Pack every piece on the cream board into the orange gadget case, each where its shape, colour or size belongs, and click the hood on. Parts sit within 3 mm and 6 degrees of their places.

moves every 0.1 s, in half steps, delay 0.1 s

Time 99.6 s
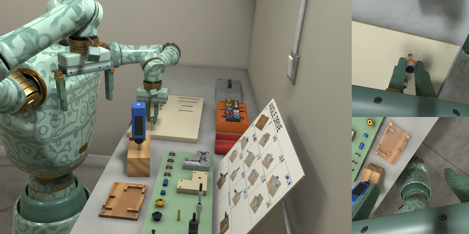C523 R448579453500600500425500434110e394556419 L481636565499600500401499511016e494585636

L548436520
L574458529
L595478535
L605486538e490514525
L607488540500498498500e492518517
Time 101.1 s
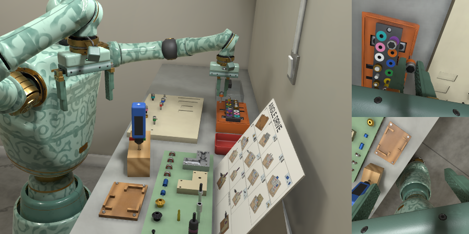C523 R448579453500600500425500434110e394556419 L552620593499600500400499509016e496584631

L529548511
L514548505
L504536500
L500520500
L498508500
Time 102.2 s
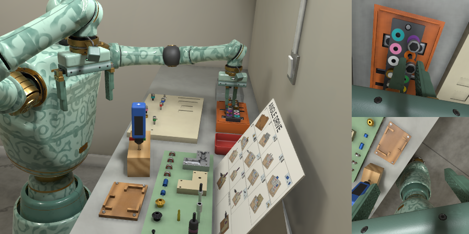C523 R448579453500600500425500434110e394556419 L558631595500600501400500509016e496590629

L500508500498500498500
L500508500
L498512502
L498514500
L500512500
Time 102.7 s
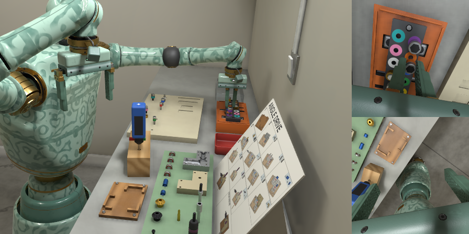C523 R448579453500600500425500434110e394556419 L558634595501600500400501509016e496592630

L500506500
hold
hold
hold
L498500500500500502510
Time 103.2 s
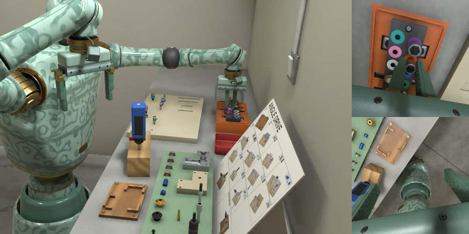C523 R448579453500600500425500434110e394556419 L558635595501600500400501509016e496592630

L498500500500500502505
L500500500500500500500
hold
L498492500
L498480502
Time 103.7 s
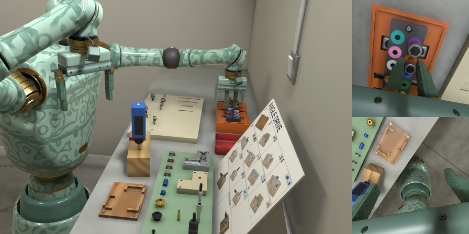C523 R448579453500600500425500434110e394556419 L558635595500600500400500509021e496592629

L489466505
L473456510
L452464516
L432482522
L413500528
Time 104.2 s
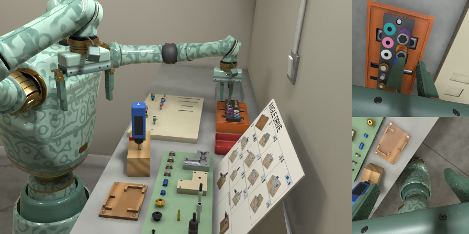C523 R448579453500600500425500434110e394556419 L550627598501600500400501509021e492588639

L401506533
L395508533
L393508532
L390508534502502504500
L390508534
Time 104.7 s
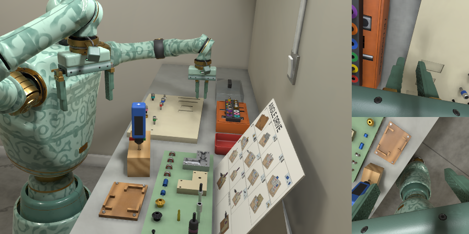C523 R448579453500600500425500434110e394556419 L526628605502600500400502509021e481589657

L392508534
L393508532
L395508533
L401508531
L413512526
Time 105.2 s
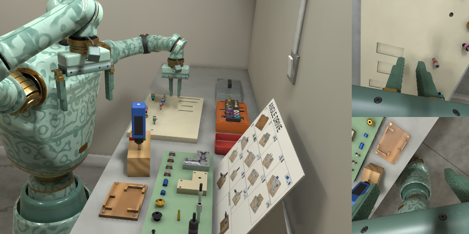C523 R448579453500600500425500434110e394556419 L496630613501600500401501510021e460587675

L432522522
L453528514
L477528508
L492522503
L498512502500500502500
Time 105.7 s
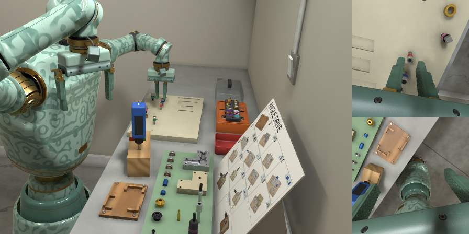C523 R448579453500600500425500434110e394556419 L486636616500600500401500510021e451586679

L498506500
hold
hold
hold
L502510502
L502522502
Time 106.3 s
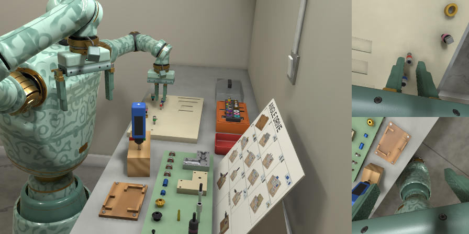C523 R448579453500600500425500434110e394556419 L486638616500600500401500510021e451587679

L502528502
L500524500
L500516500
L498508500
hold
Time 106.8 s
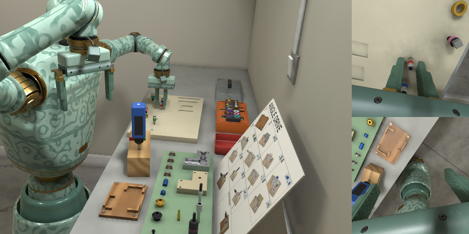C523 R448579453500600500425500434110e394556419 L486643617499600500401499510021e451587679

hold
hold
L500500500500500500479
hold
hold
hold
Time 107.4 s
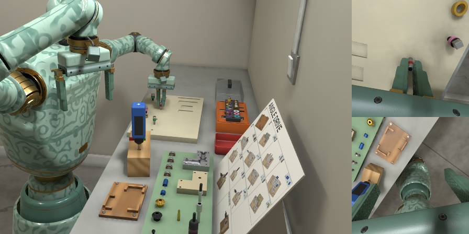C523 R448579453500600500425500434110e394556419 L486643617499600500401499510009e451587679

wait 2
L500490500
L498482500
L498472500
L500462502
L506444503
L518430502
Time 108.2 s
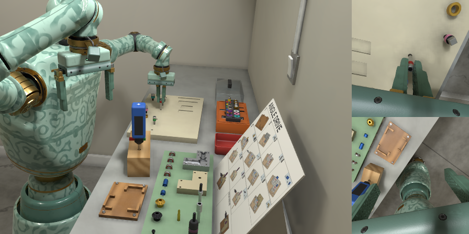C523 R448579453500600500425500434110e394556419 L486636617500600500401500510009e451586679

L544438504
L570454506
L592472508
L604482509
L610488510
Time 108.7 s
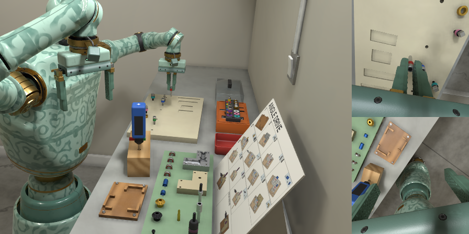C523 R448579453500600500425500434110e394556419 L502624619498600500401498510009e462587673

L610490510
L610490510
L610490510500498496500
L610488510
L610488510
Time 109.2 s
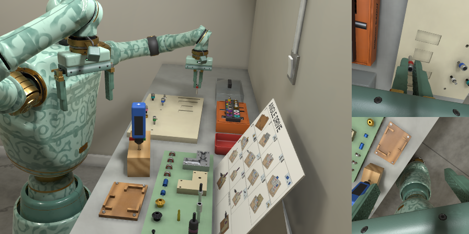C523 R448579453500600500425500434110e394556419 L531622622498600500400498509009e478588661

L608488510
L604490509
L590500508
L574512507
L546532504
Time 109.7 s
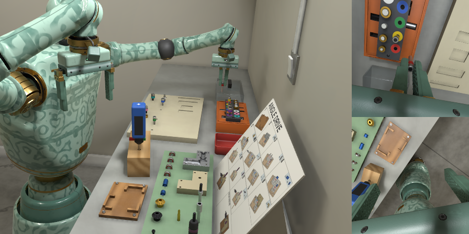C523 R448579453500600500425500434110e394556419 L556620624498600500400498509009e492587641

L522548502
L508544503
L502530502
L500514500
L498508500
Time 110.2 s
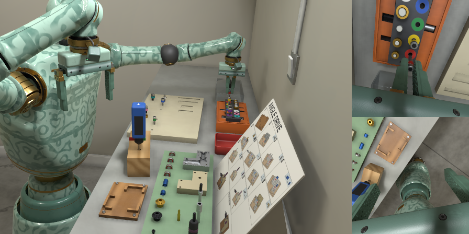C523 R448579453500600500425500434110e394556419 L561630625500600501400499509009e492591639

hold
hold
hold
L500502500
L500506500
L500508500
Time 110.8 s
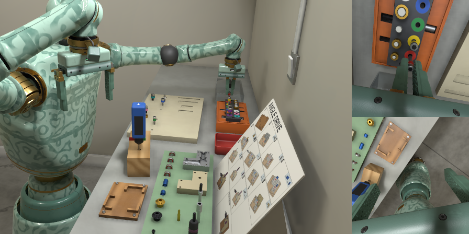C523 R448579453500600500425500434110e394556419 L561631625500600501400500509009e492592639

L500508502
L498512502
L498516500
L500512500
L500506500
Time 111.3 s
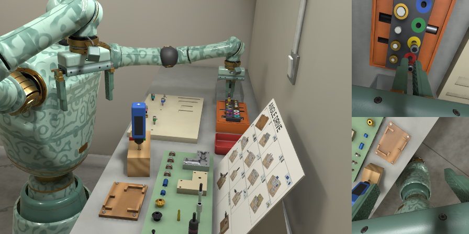C523 R448579453500600500425500434110e394556419 L561634625500600501400500509009e492594639

hold
hold
hold
L498500500498498500510
L498500500498498500505
L500500502500500500500
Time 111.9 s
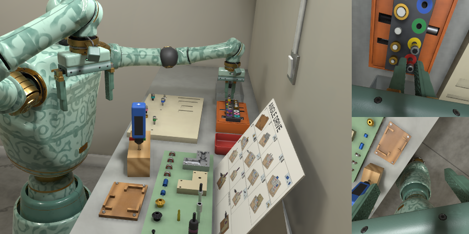C523 R448579453500600500425500434110e394556419 L561635625500600500400500509014e492594640

hold
L498492500
L498480500
L488468501
L472458501
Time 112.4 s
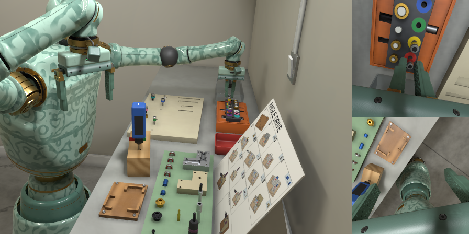C523 R448579453500600500425500434110e394556419 L560631625500600500400500509014e492592640

L451466506
L429484508
L411500508500502502510
L397506509
L391506510
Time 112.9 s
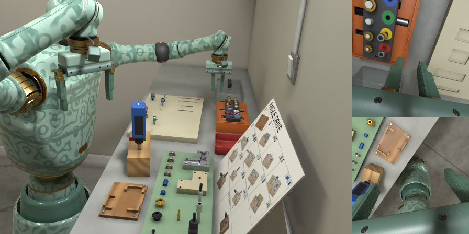C523 R448579453500600500425500434110e394556419 L542627626501600501400501510024e480592658

L389508510
L389508510
L389508508
L391508508
L389508508
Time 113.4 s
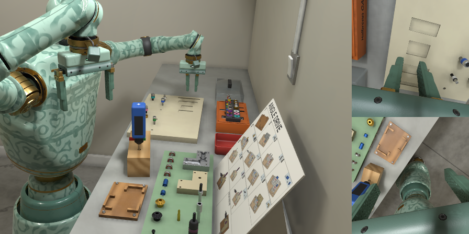C523 R448579453500600500425500434110e394556419 L514629628501600500400501510024e460589674

L393508508
L399506509
L413512508
L431522506
L456530502e465494509
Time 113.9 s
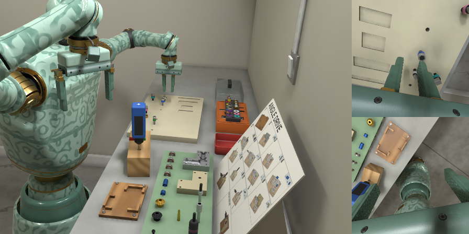C523 R448579453500600500425500434110e394556419 L491632629501600500400501510024e441583682

L476528502e482504504
L492520501500500502500e494504501
L498512502
L498506500
hold
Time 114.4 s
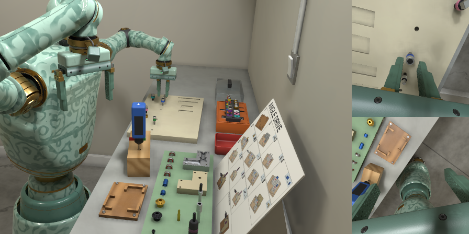C523 R448579453500600500425500434110e394556419 L488637630499600500400499510024e439583683

hold
L500512500
L500524500
L500528500
L500524500
L500516500
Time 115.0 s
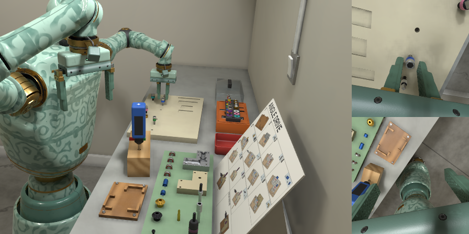C523 R448579453500600500425500434110e394556419 L488642630499600500400499510024e439583683

L498508500
hold
hold
hold
L500500500500500500475
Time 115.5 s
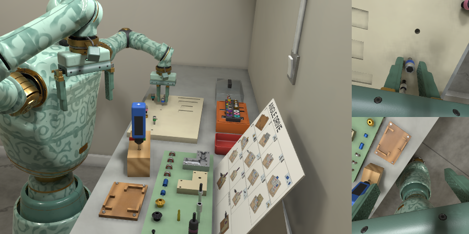C523 R448579453500600500425500434110e394556419 L487643630499600500401499510024e439583683

hold
hold
hold
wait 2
L500492500
L500482500
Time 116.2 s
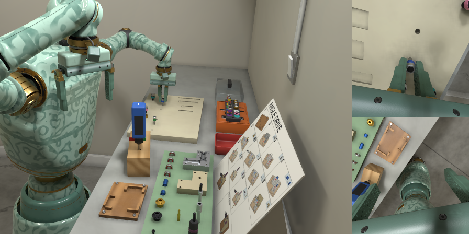C523 R448579453500600500425500434110e394557419 L488643630499600500401499510014e439583683

L498472500
L498462500
L506444499
L517430493
L542438484
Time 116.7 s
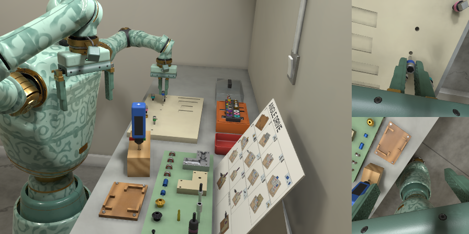C523 R448579453500600500425500434110e394556419 L489631629499600500400499510014e441583682

L567454474
L587472466
L598484461e599524451
L604488457
L604488457
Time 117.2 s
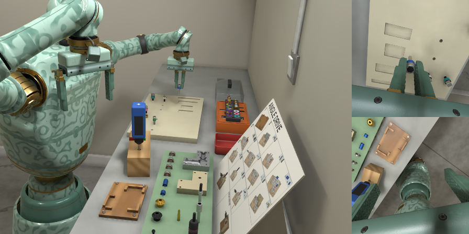C523 R448579453500600500425500434110e394556419 L511623621498600500401498510014e465589671

L602490459500498496500
L604490459
L602490457
L602490457e566490418
L600488459
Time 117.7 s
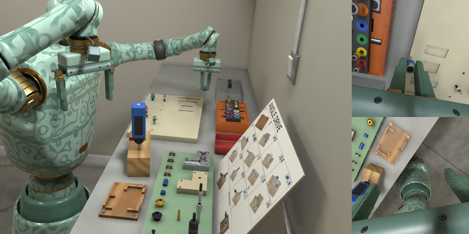C523 R448579453500600500425500434110e394556419 L535622611498600500400498509014e481590657

L600490463
L585498468
L571510472
L546530482
L523548492
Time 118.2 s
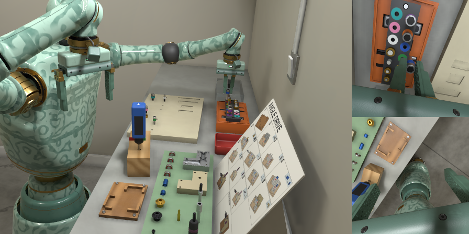C523 R448579453500600500425500434110e394556419 L558623603499600500400499509014e495589631

L508546499
L502532500
L500516500
L498506500
hold
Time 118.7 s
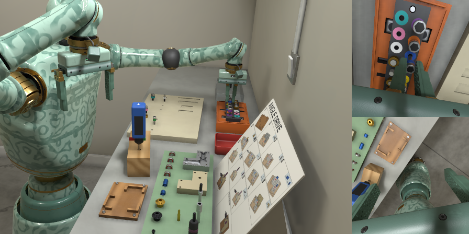C523 R448579453500600500425500434110e394556419 L559631602500600500400500509014e495593631

hold
L500500500
hold
hold
L500502502
L500506502
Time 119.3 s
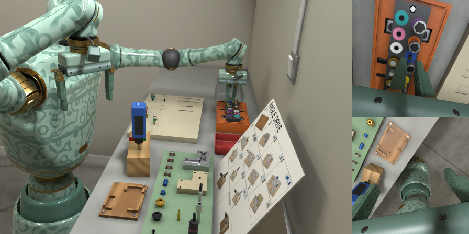C523 R448579453500600500425500434110e394556419 L559631602500600501400500509014e495594631

L498508500
L498508500
L500512502
L500514502
L500510500
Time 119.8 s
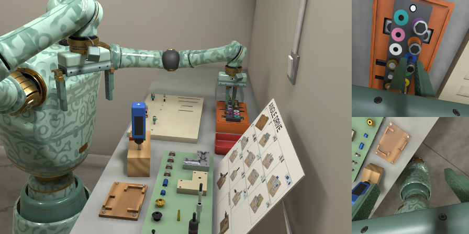C523 R448579453500600500425500434110e394556419 L559634603500600500400499509014e495595631

L500506500
hold
hold
hold
L498500500500500500510
L498500500500500500505
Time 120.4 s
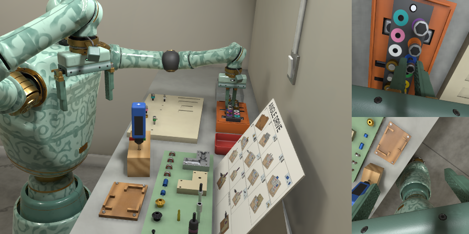C523 R448579453500600500425500434110e394556419 L559635602500600501400500509014e495596631

hold
L500500502
L500492502
L498478500
L488464505500498500500
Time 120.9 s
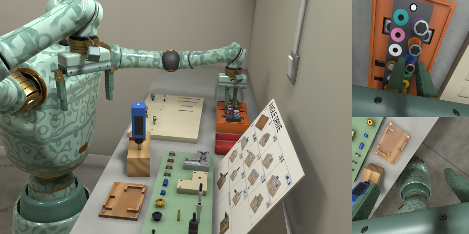C523 R448579453500600500425500434110e394556419 L559633602500600500400500509019e495595631

L473456514500492500500
L451464528500486500500
L430484538500482500500
L411500546500478500503
L401506549500474502500
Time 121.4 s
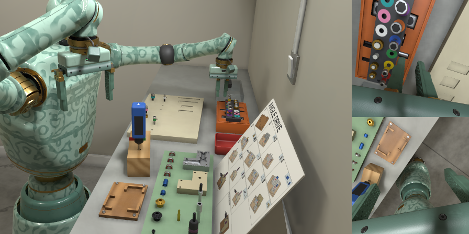C523 R448579453500600500425500434110e394556419 L545627609501600501400501496020e487592648

L395506553500472504500
L395506553498472504500
L395506555498472502500
L395506555500474502500
L393506554500474504500
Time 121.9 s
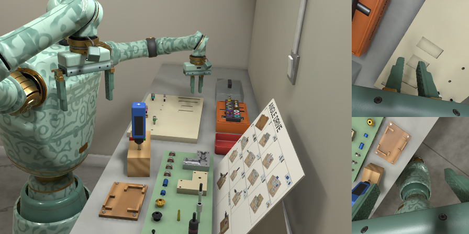C523 R448579453500600500425500434110e394556419 L519628623501600501404502472022e466589671

L393506552500472504500
L397506553500472502500
L397506553500472502500
L397506553500474502500
L401504551500474502500
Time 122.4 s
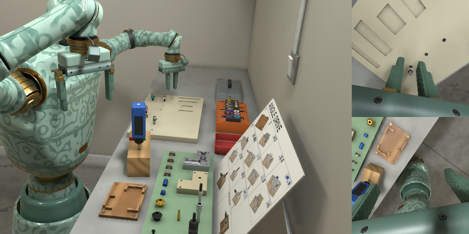C523 R448579453500600500425500434110e394556419 L492630636501600501413501450022e437583683

L409510546500476502500e382480513
L426520535500480502500e403490505
L450526524498486502500e434496498
L475528514e464502499
L489524507500498502500
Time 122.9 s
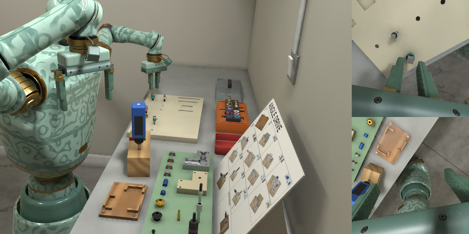C523 R448579453500600500425500434110e394556419 L476635644500600500422500437022e416580684

L496514502
L498506500
hold
hold
hold
L500508502
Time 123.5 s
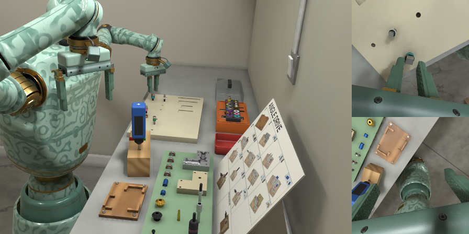C523 R448579453500600500425500434110e394556419 L475637644500600500422500437022e415580684

L500518502
L500522502
L500518500
L500510500
L500504500
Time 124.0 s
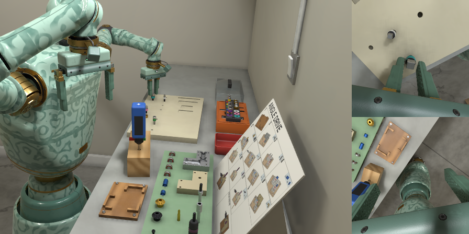C523 R448579453500600500425500434110e394556419 L475641644500600500422500437022e416581685

hold
hold
L498500500500500500478
hold
hold
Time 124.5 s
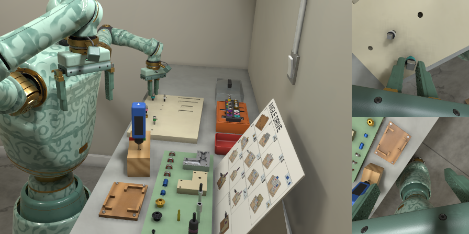C523 R448579453500600500425500434110e394556419 L475641644500600500422500437011e416581685

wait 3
L500492500
L498482500
L498470500
L500458498e498496502
L509438495e514494501
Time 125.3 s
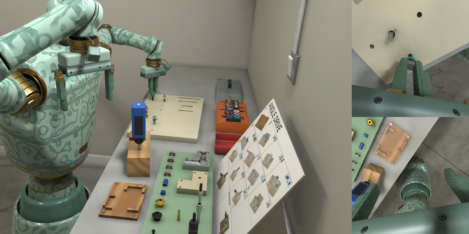C523 R448579453500600500425500434110e394556419 L475637644500600500422500437011e415580684

L521426486e536490501
L545440470e572494501
L568462454e609506494
L586480442e630524486
L592490436
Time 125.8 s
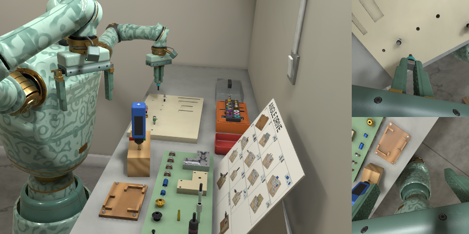C523 R448579453500600500425500434110e394556419 L486623637499600500422500437011e437581683

L594492436500498498500
L596492434
L596492434
L596492434e603516431
L596490434e589494430
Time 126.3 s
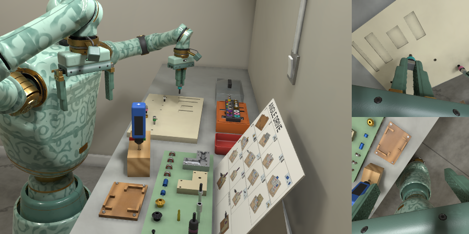C523 R448579453500600500425500434110e394556419 L511622621498600500423499437011e468591669

L596488434e581488425
L594490436e573486422
L596492434e568484416
L596490436
L596490436500498496500
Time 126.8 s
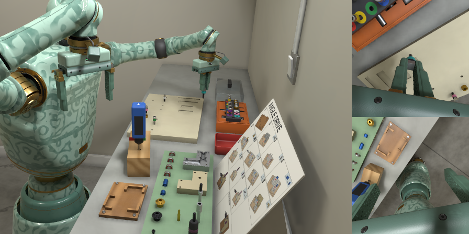C523 R448579453500600500425500434110e394556419 L536620604498600500423499437011e488587647

L596490436
L594492436
L585494444
L570504454
L547528470
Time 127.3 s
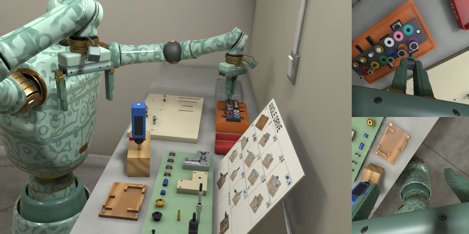C523 R448579453500600500425500434110e394556419 L560619589498600500423499436011e499583616

L526546484
L512546497
L506532503
L502516502
L500506500
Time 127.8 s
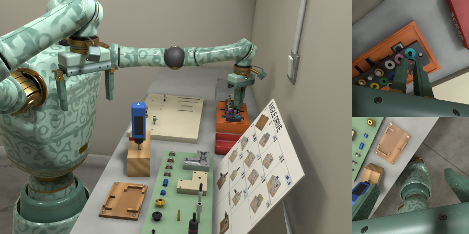C523 R448579453500600500425500434110e394556419 L565628586500600501423500436011e499588612

hold
hold
hold
hold
L498502502
L498506502
